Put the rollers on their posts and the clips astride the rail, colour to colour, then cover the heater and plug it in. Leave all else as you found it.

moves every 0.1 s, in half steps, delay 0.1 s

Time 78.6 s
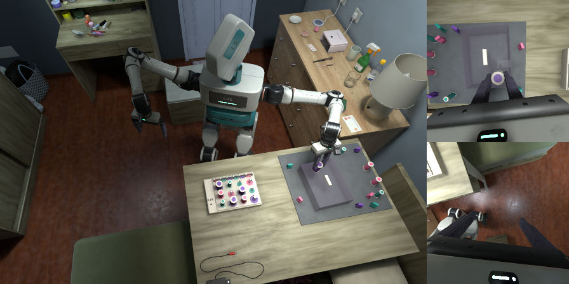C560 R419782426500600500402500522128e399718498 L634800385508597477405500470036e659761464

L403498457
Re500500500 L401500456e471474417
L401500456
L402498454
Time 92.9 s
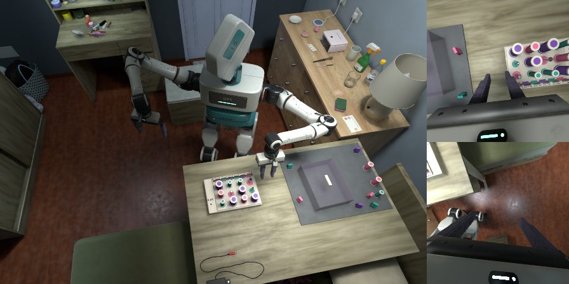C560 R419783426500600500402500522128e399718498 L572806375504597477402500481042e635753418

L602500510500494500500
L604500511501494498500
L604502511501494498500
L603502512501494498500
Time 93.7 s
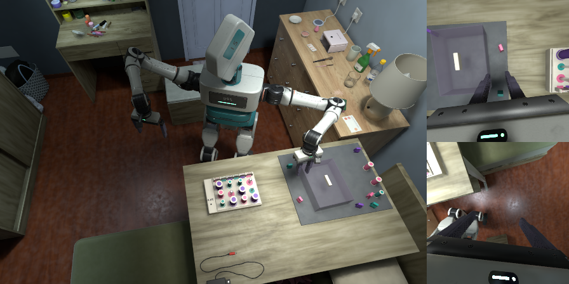C560 R419783426500600500402500522128e399718498 L619806379506597477404499472042e657759452

L601500516499494497500
L603500517501494498500
Re500498500 L603500517500494500500e505512545
L603500517500494500500e503514539
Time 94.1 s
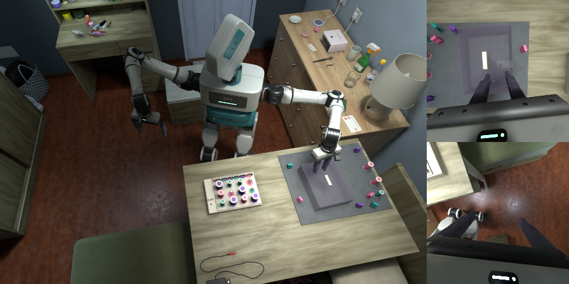C560 R419782426500600500402500522128e399718498 L642806383507597477405500468042e659761466

L602500519501494498500e501508530
L602500519501494498500e500508527
L602500519499494497500
L601502520499494497500
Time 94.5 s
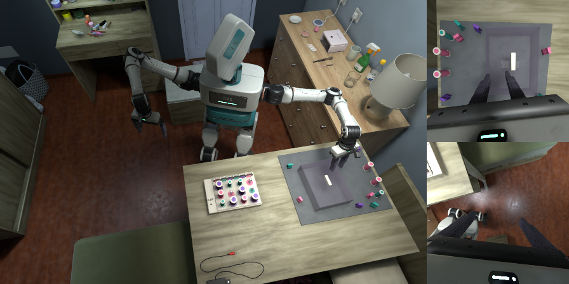C560 R419782426500600500402500522128e399718498 L665806387508597478407499464042e660763473

L601502520500494500500
L601500520500494500500
L600504522501494498500
L600508522499494497500
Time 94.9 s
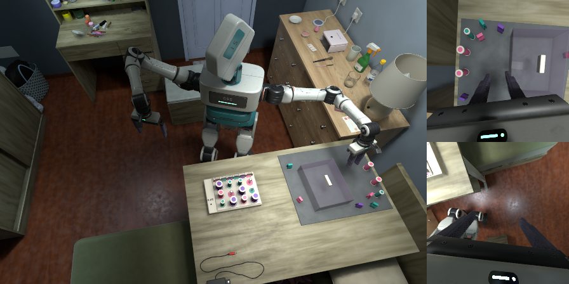C560 R419783426500600500402500522128e399718498 L688807392509597478408499460042e660763475

L600510522499494497500e499500484
L600516522499494497500e501500471
L596524522501494498500e498496463
L586534520
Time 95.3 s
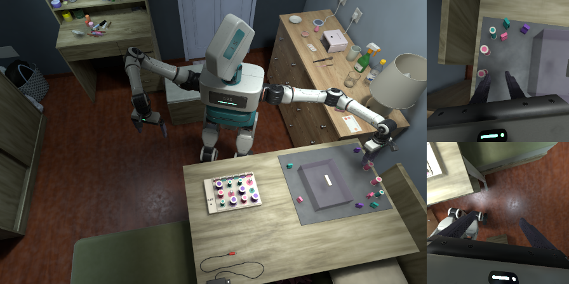C560 R419782426500600500402500522128e399718498 L710810397510597478410499456042e660762471

L570544516499496497500
L544544510
L521536503
L507518499
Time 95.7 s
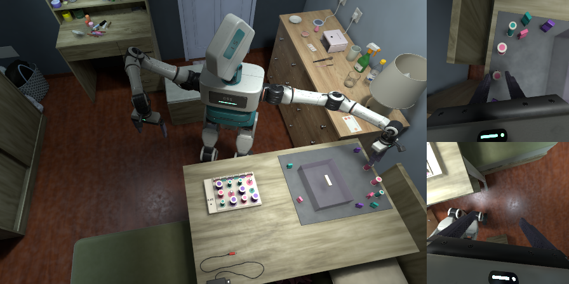C560 R419782426500600500402500522128e399718498 L723819401510597479411499454042e659761464

L501504498
hold
hold
hold
L498516499
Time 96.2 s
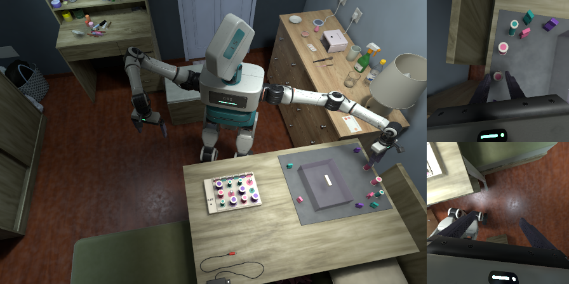C560 R419782426500600500402500522128e399718498 L723821400511597479411500454042e659761463

L498530499
L499534502
L500530500500500500481
L500520500
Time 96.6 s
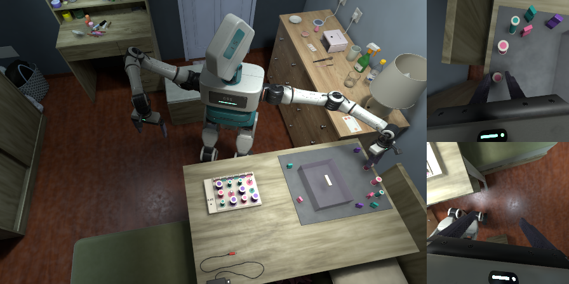C560 R419782426500600500402500522128e399718498 L723825400511597479411500454042e659762464

L500510500
hold
hold
hold
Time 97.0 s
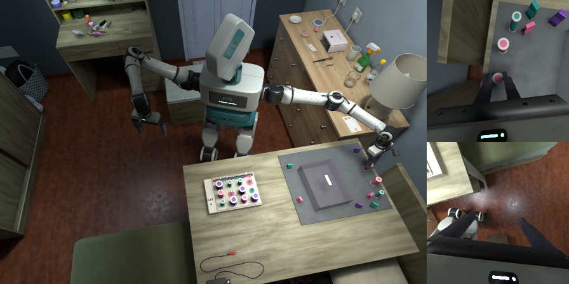C560 R419782426500600500402500522128e399718498 L723829400511597479411500454030e659762464

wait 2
L500480500500500500490
L496456498
L485432495500502500500
L471418490500504500500
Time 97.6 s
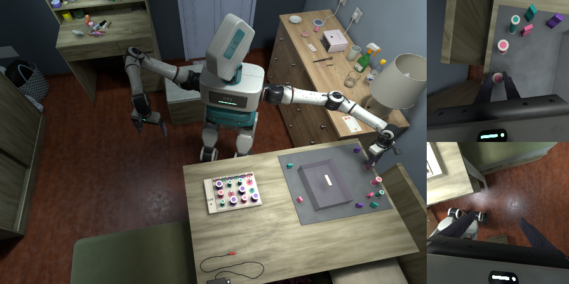C560 R419782426500600500402500522128e399718498 L723824400511597479411500454029e659761464

L452418485500504500500e500502513
L432430480500504500500e502508519
L416444477502504501500
L406458474502506501500
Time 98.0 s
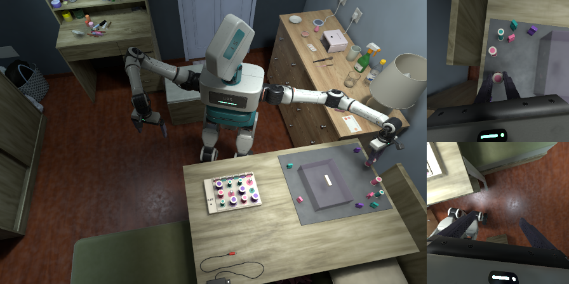C560 R419783426500600500402500522128e399718498 L713807397511597478410500457029e660762468

L401472474501506503500
L398482472499506502500
L397490474499506502500
L394494475501508503500e499504497
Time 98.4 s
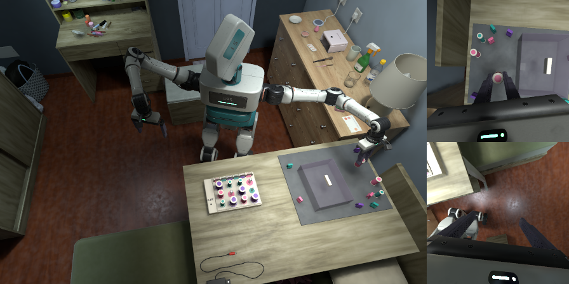C560 R419782426500600500402500522128e399718498 L691799392511597478408501460029e660762472

L393498477501508503500e498506490
L393502477501506503500
L395502478501506503500
L395502478501508503500
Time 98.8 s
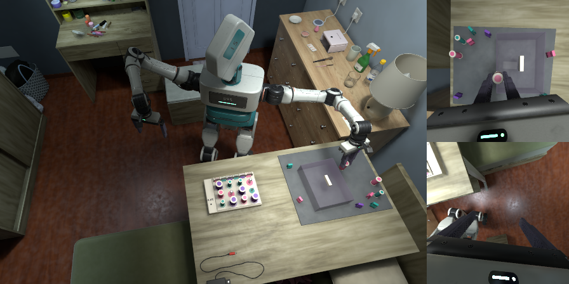C560 R419782426500600500402500522128e399718498 L668798387510597477407501465029e660762471

L394500480501508503500
L395500482499506502500
L395500482500506500500
L397500483502506501500
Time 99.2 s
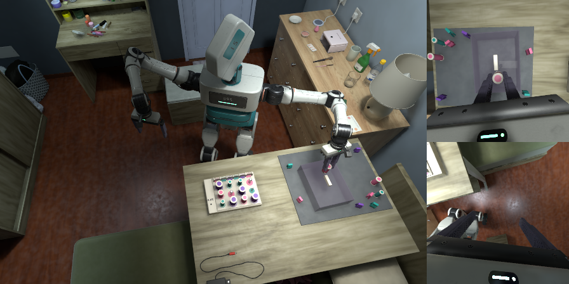C560 R419783426500600500402500522128e399718498 L645799382508597477405500469029e659761465

L396502485501506503500
L395500487499508502500
L397500488
L397500488500506500500e473484436
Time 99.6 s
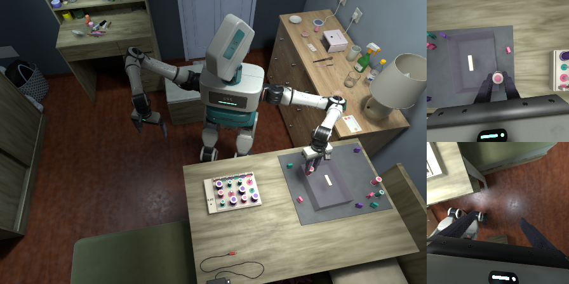C560 R419782426500600500402500522128e399718498 L621799379507597477403500474029e657759453

L395500487500508500500
L394498489499506502500
L395502491501506503500
L397502492499506502500
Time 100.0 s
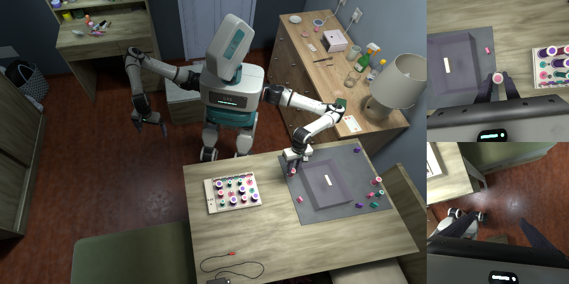C560 R419782426500600500402500522128e399718498 L598799377506597476402501478029e650755437

L397504492499506502500
L394504493500506500500e438480430
L396506494500506500500
L398510495
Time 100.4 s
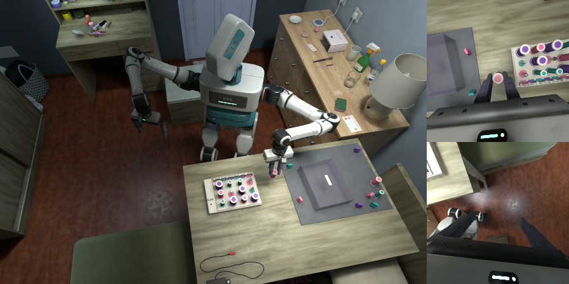C560 R419782426500600500402500522128e399718498 L577799375505597476402500482029e638752421

L403518497499504502500
L416522499499504502500
L445526500499504502500
L474528498
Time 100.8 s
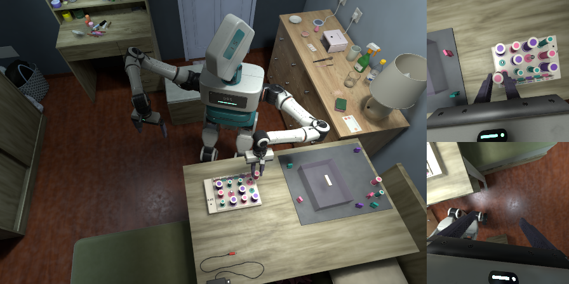C560 R419783426500600500402500522128e399718498 L553803375504597476401501486029e622751409

L491518500
hold
L500500500
hold
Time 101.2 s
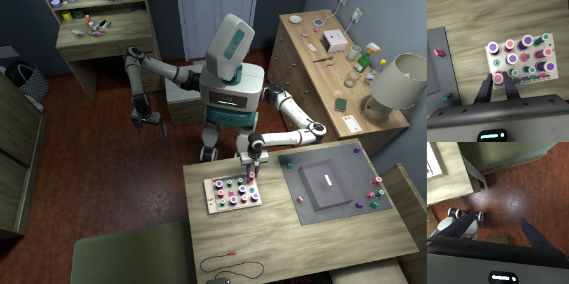C560 R419782426500600500402500522128e399718498 L549807375503597476401500487029e620752407

hold
L500500500
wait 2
L502514501
L501528503
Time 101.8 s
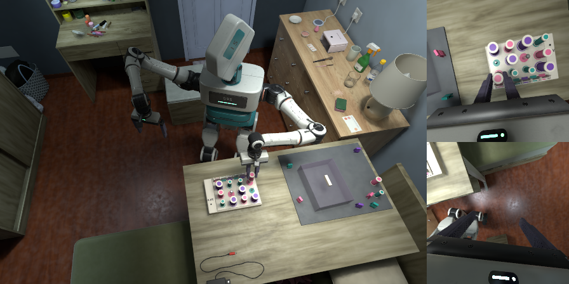C560 R419782426500600500402500522128e399718498 L549807375503597476401500487029e620752407

L502540501
L500548500
L500542500
L500532500500500500510
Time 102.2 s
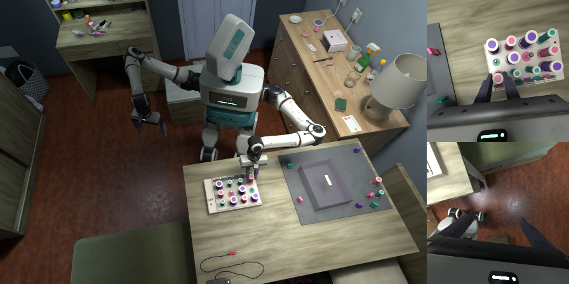C560 R419782426500600500402500522128e399718498 L550815375503597476401500487029e621756407

L500518500500500500509
hold
L500500500
L500500500
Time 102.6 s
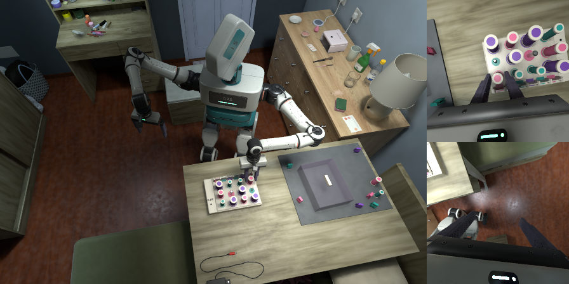C560 R419782426500600500402500522128e399718498 L550820375503597476401500487038e621758407

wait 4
L500480500
L504460500
L522450500500498500500
L547450499500494500505e537476525
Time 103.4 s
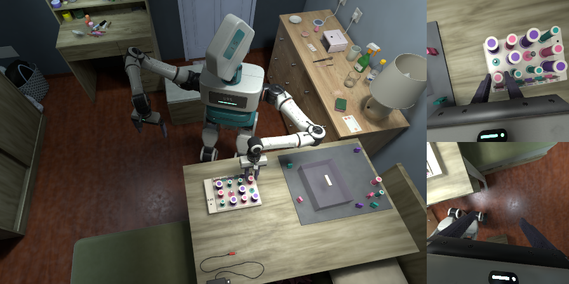C560 R419782426500600500402500522128e399718498 L550816375503597476401500487038e621757408

L574460498498492499500e552480539
L595474497498490499500
L603486499498490499500
L604492497496490498500
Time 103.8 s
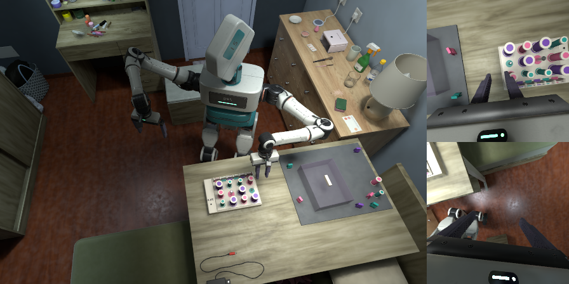C560 R419783426500600500402500522128e399719498 L565807374504597475402500481038e632753416

L606498498496488498500
L605500500496488498500
L605500500496488498500
L605500500497488496500
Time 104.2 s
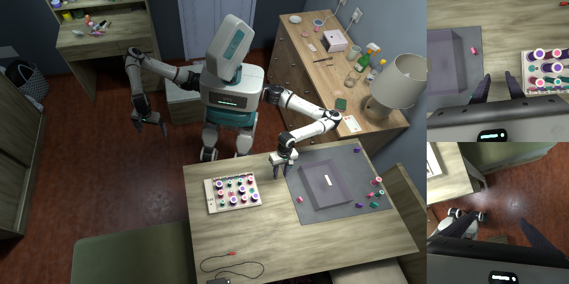C560 R419782426500600500402500522128e399718498 L589806374507596473404499473043e647756431

L605500500497488496500
L603500499496488498500
L603500499496488498500
L605498500497488496500
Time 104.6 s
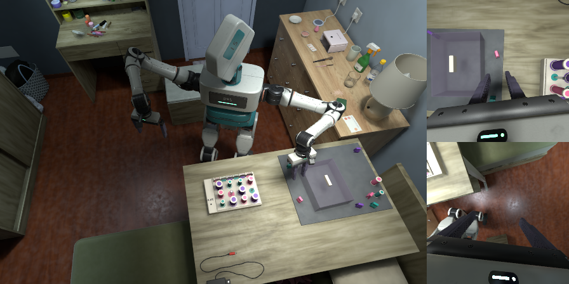C560 R419782426500600500402500522128e399718498 L612806374511595471407500464043e655759447

L605498500497486496500
L606500503496486498500
L606500503496488498500
L604500502496488498500
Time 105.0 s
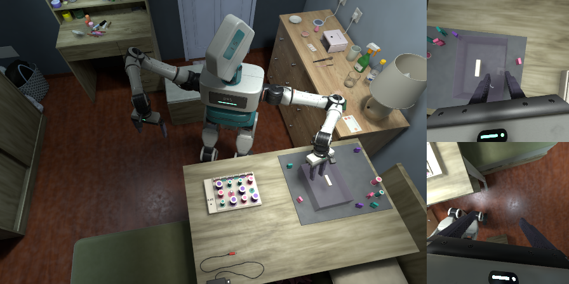C560 R419783426500600500402500522128e399718498 L636806374515594470411500455043e658760459

L604500502497486496500
Re498500499 L606500503495486496500e504508524
L605500504495488496500
L603498503497488496500
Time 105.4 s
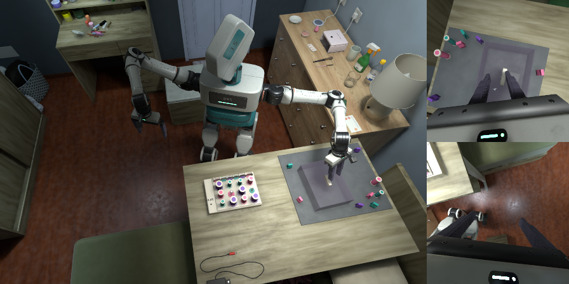C560 R419782426500600500402500522128e399718498 L660806374519593470416500446043e659761466

L605500504497488496500
L605500504495488497500
L605502504495488496500
L605504504497488496500
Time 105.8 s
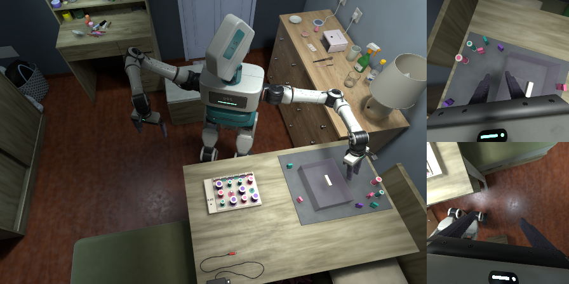C560 R419783426500600500402500522128e399719498 L683806375523592469421500439043e660761468

L603506503497488496500
L602510505497488496500
L602518505497490496500
L598526503497490496500
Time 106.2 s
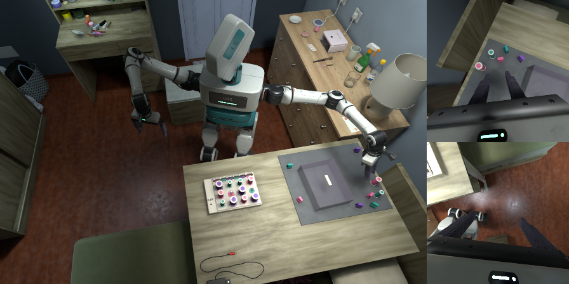C560 R419782426500600500402500522128e399719498 L707807376527591470427500432043e659760464

L585538504497490496500
L568548502498492495500
L542546500497494496500
L516536499
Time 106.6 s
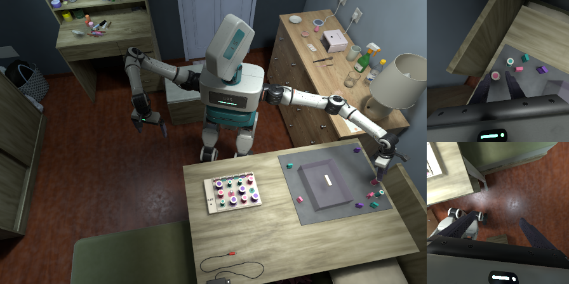C560 R419782426500600500402500522128e399719498 L726815377531590471432500427043e657760455

L503520499
hold
hold
L500500500
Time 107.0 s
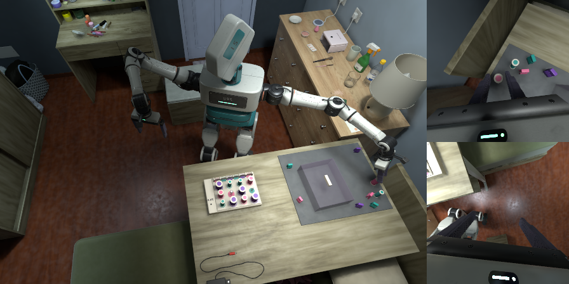C560 R419782426500600500402500522128e399718498 L728820377532590470432500426043e657760454

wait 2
L501514498
L501530498501500498500
L500534500
L500530500500500500480
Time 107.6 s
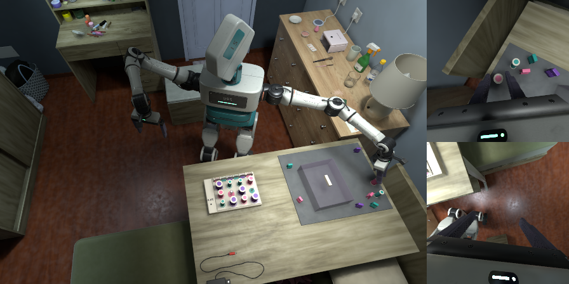C560 R419783426500600500402500522128e399718498 L728824377533590471432500426043e657761454

L500520500
L498512499
hold
L500502500
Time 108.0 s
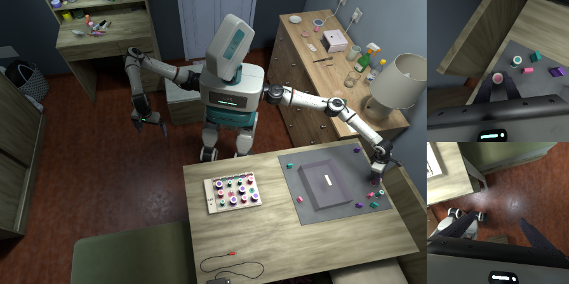C560 R419782426500600500402500522128e399718498 L728828377533590471433500426030e657761454

hold
hold
L500502500500500500490
hold
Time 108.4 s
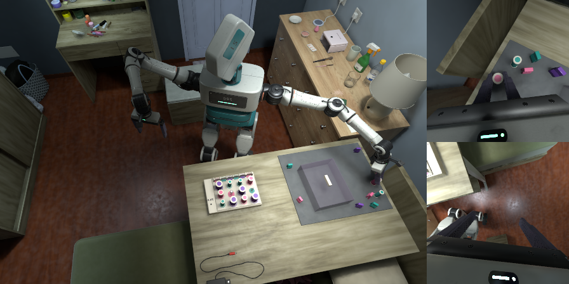C560 R419783426500600500402500522128e399718498 L728828377533590470433500426030e657761453

hold
L500482500
L496456498
L484430497500504500500
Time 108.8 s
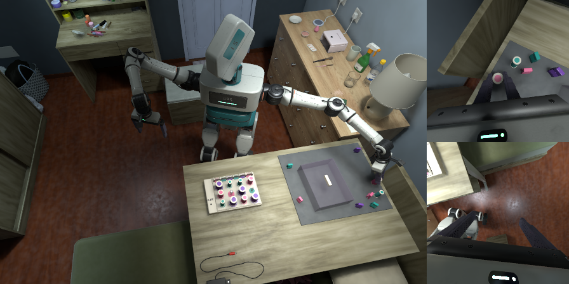C560 R419782426500600500402500522128e399719498 L728826377533590471432500426030e657761454

L469414496500508500500
L446416496500508500500
L426428493500508500500
L411444490500508500500
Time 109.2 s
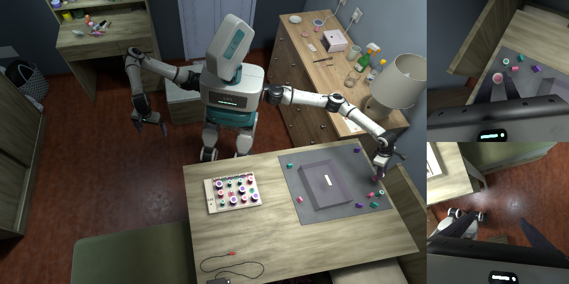C560 R419782426500600500402500522128e399718498 L719808376531590469429501430030e658760459

L401460489501510503500
L394474489501510503500
L393484488501510503500
L391492487501510503500e503504508
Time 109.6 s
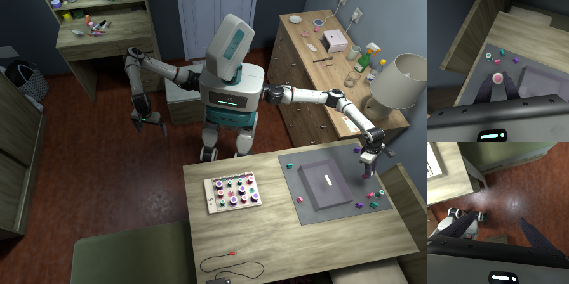C560 R419782426500600500402500522128e399718498 L697799374529589466424501435030e659759466

L390496489501510503500e501506503
L388500488501512503500e502504496
L388504488502512501500
L389504486502512501500
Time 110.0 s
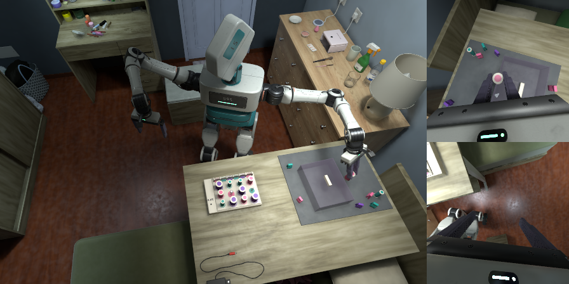C560 R419782426500600500402500522128e399718498 L676798372527590465420501440030e660760468

L391502487501512503500
L390502489501510503500
L390502489501510503500
L391502487499512502500
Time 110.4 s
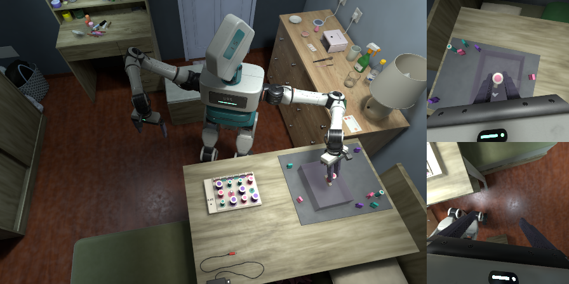C560 R419782426500600500402500522128e399718498 L648798369523590463415501448030e659759462

L392502489500512500500
L392500489502512501500
L393500488502512501500
L393500488500512500500
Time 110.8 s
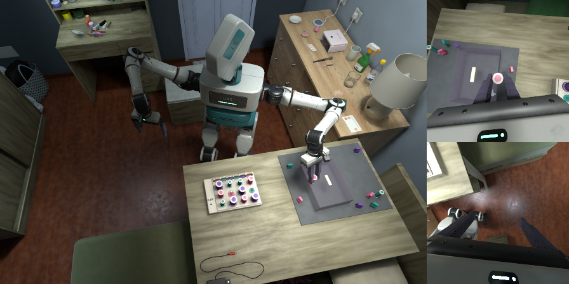C560 R419782426500600500402500522128e399718498 L624798367520590461410501456030e656759451

Re500500500 L393500488499512502500e471492432
L393500488499510502500e464488431
L393500488500510500500
L392502489500512500500
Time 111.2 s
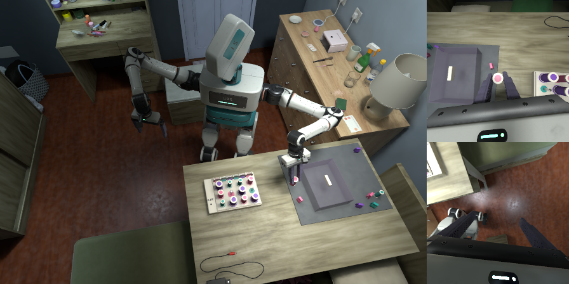C560 R419782426500600500402500522128e399718498 L599798364517590459407501463030e649758435

L392500489499512502500
L393500488499510502500
L393500488500510500500
L392500489500510500500e423486438
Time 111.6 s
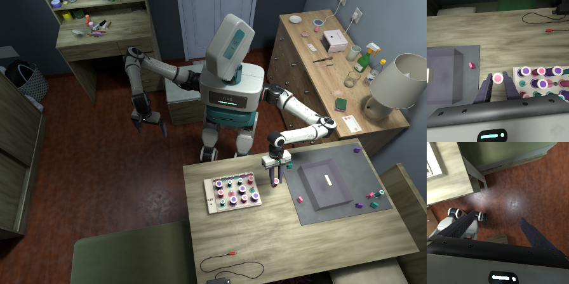C560 R419782426500600500402500522128e399718498 L575798362513590458404500471030e636757419

L392500489499510502500
L392500489499510502500
L393500488500510500500
L393500488500510500500
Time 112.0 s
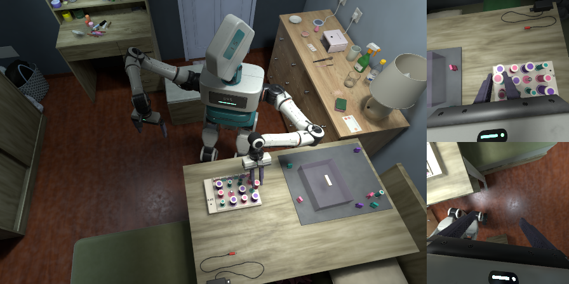C560 R419782426500600500402500522128e399719498 L551799360510590458402501478030e618755406

L394504489499510502500
L402516490499508502500
L417528493499508502500
L447534494
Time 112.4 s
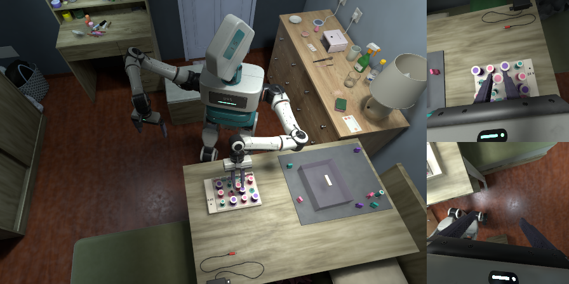C560 R419782426500600500402500522128e399719498 L528801358508590457401501485030e598755399

L477534498
L494522499499502502500
hold
hold
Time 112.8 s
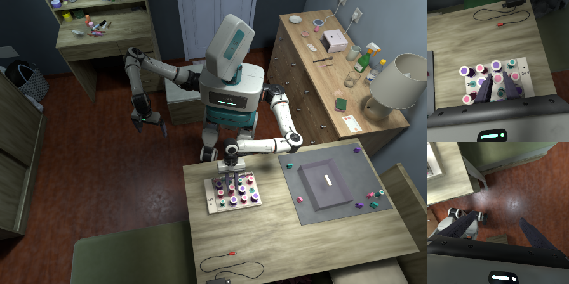C560 R419782426500600500402500522128e399719498 L523807357506590457401500487030e592758398

hold
hold
L502512501
L504528500
L503540499
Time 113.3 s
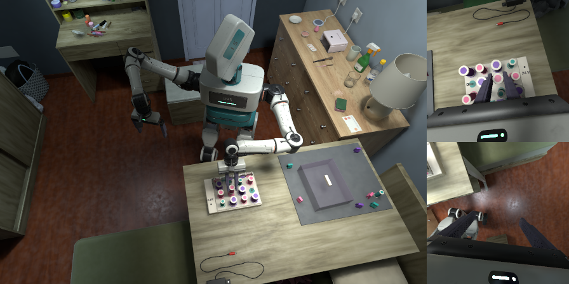C560 R419782426500600500402500522128e399719498 L523809357506590457401500487030e593758398

L500546500
L500542500
L500530500498500499510
L500518500500500500508
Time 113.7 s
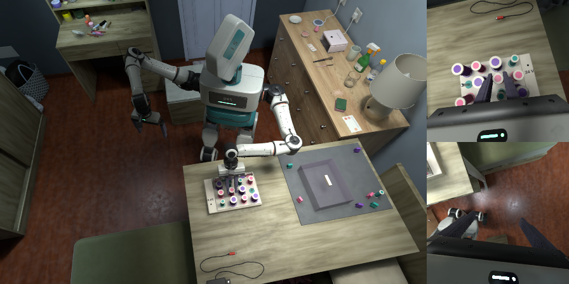C560 R419782426500600500402500522128e399719498 L523818357506590457401500487030e593763398

L500506500500500500500
hold
hold
hold
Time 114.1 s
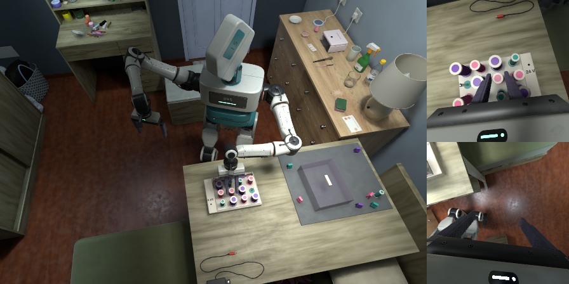C560 R419782426500600500402500522128e399719498 L523819357506590456401500487038e593764398

hold
L500480500
L503462499
L515454501
L533456501500498500500
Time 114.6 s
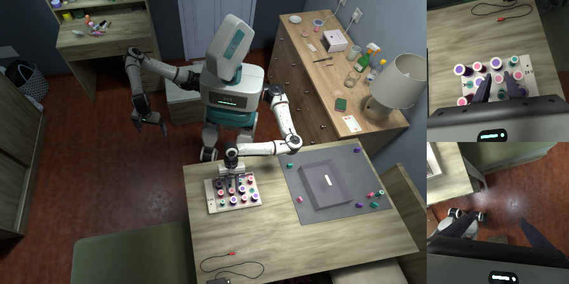C560 R419783426500600500402500522128e399719498 L524814357506590456401500487038e594762398

L563464499498496499500
L589476501498494499500
L604486502498492499500e586488529
L606490501498492499500e587490536
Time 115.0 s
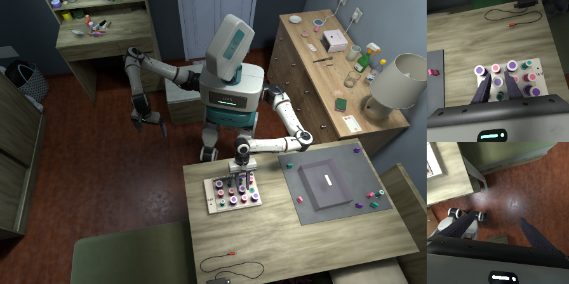C560 R419783426500600500402500522128e399719498 L540807357508589455401500483038e605759400

L606492501500494500500
L606494501498492499500
L606498503498492499500
L604500502498492499500
